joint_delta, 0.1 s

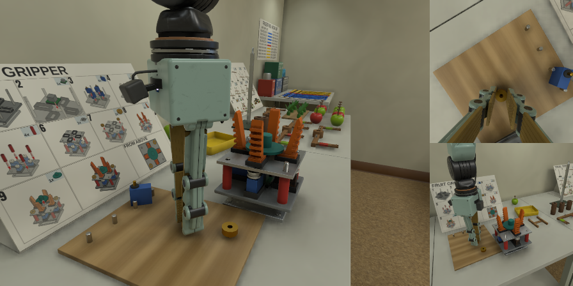R joints 17 54 98 0 29 -45, 809 -238 39, -1 0 -100, 47 -88 0, 24. Torso joints 158. Base. Camera 758 120 278, 3 -95 -31, -100 -3 2

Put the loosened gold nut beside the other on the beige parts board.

R500502502499495500476 B500500500
